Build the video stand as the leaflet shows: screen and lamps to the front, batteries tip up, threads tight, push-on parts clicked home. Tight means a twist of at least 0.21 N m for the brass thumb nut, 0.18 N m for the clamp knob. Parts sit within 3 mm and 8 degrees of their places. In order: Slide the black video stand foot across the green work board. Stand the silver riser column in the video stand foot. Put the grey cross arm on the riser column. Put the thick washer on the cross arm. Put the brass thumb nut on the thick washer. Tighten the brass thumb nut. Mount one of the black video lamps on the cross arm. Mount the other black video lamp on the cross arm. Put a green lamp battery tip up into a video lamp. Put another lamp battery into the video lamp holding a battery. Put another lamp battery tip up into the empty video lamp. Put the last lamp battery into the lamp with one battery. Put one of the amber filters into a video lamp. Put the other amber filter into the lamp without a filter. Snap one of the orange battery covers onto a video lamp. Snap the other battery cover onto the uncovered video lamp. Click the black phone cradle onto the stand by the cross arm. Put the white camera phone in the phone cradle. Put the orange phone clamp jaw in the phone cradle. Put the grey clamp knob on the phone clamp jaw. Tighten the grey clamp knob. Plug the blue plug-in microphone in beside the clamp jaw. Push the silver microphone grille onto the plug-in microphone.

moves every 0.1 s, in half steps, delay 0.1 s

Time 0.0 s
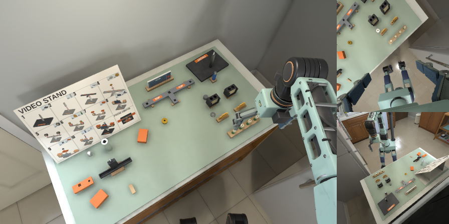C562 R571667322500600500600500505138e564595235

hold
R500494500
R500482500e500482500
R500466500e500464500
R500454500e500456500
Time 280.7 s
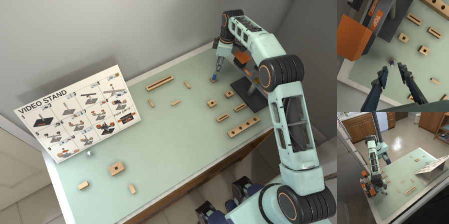C562 R559718426500600499476499403036e575625344

R501504502
hold
R500500500
R500500500500498500500
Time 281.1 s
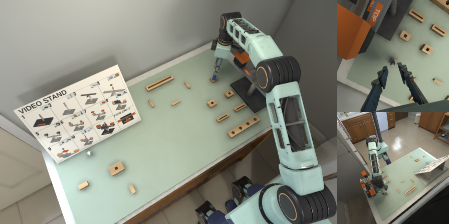C562 R559719426500600500476500403036e575625344

hold
hold
R502510499
R502522499
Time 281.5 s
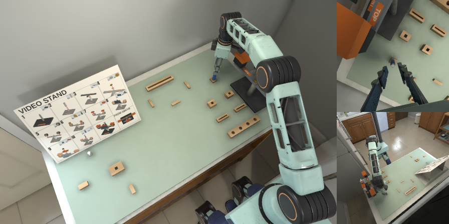C562 R558719426500600500477500403036e575625344

R502528499
R500532500
R500532500
R499530498
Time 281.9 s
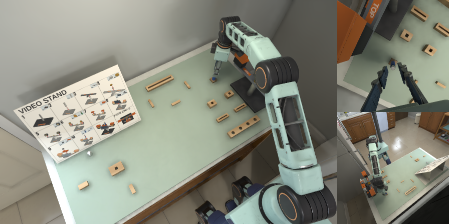C562 R559725426500600499477499403036e575627345

R500526500
R500522500
R500512500
hold
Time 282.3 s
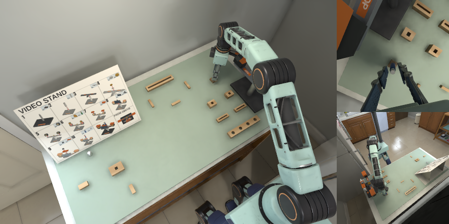C562 R559731426500600499477499403036e574629346

hold
R500500500500500500464
hold
hold
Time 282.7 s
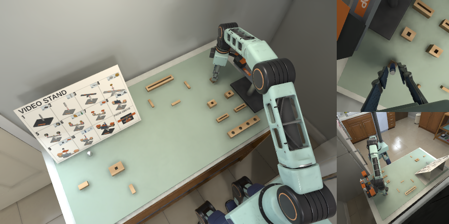C562 R559731426500600499477499403024e574629346

hold
hold
hold
hold
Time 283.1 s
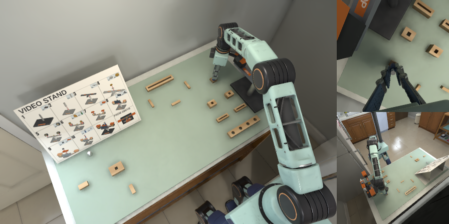C562 R559731426500600499477499403016e574629346

hold
R500484500
R500464500
R506438494
R517420486
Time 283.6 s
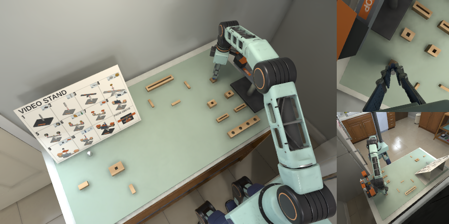C562 R559726426500600500477500403016e575625344

R535406477
R551404468498500501500
R566402463
R577410464
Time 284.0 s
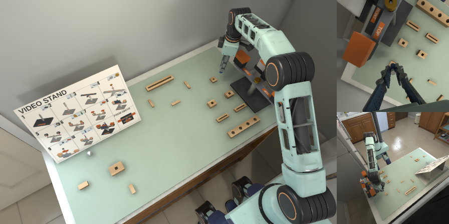C562 R566708421499600500477500403016e578614338

R583418472496500501500e548452466
R590424480
R600428492498500501500
R599438501
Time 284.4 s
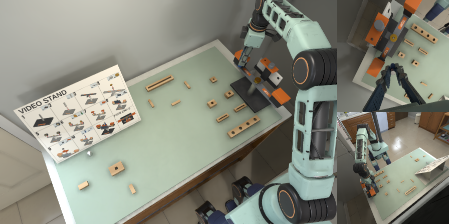C562 R584689415499600499477499403016e588602329

R596454512
R588472519498500501500
R560496519
R531514511
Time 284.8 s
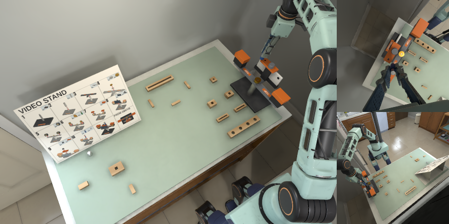C562 R606678417497600499477498403016e598604332

R510514505
hold
hold
hold
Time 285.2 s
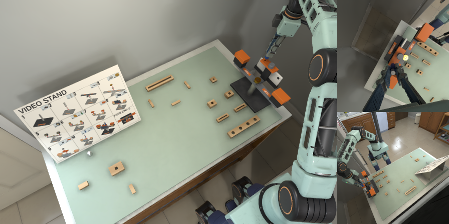C562 R609681418498600499477498403016e599605333

hold
R497502499499496498500
R497506499499492498500
R498510501
R500514500
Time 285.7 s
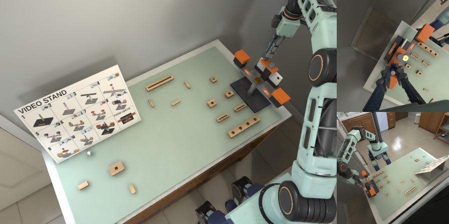C562 R608681418499600498481498402016e598605333

R500516500
R500520500
R500520500
hold
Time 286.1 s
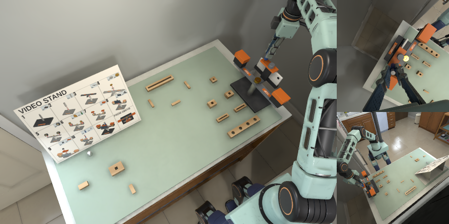C562 R608682418499600499481499402016e598605332

hold
R500512500
R500504500
R500498500
R499494498
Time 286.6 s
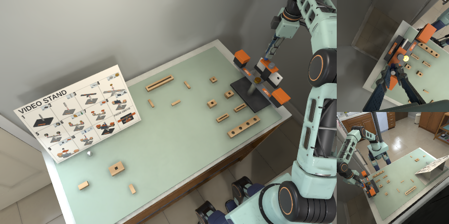C562 R608682418499600499481499402016e598605332

hold
R499498498
R500504500
R500508500
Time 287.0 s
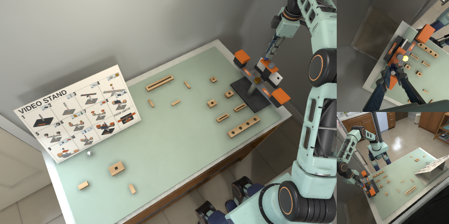C562 R608682418499600498481498402016e598605332

R500510500
R500508500
R500508500
R500508500
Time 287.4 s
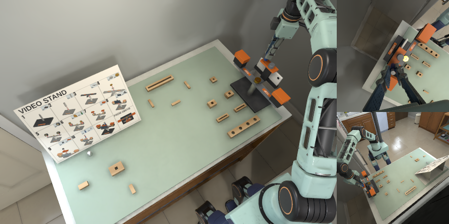C562 R608683418499600498481498402016e598605332

R500506500
hold
hold
R500510500
R500516500
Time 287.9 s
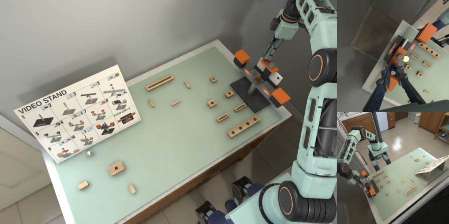C562 R608684418499600499481498402016e598605332

R500524500
R500530500
hold
hold
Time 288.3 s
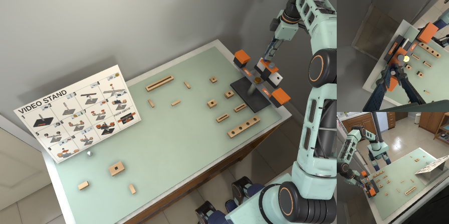C562 R608684418499600500481499402016e598605332

R499528498496500499500
hold
hold
R499516498
R499506498
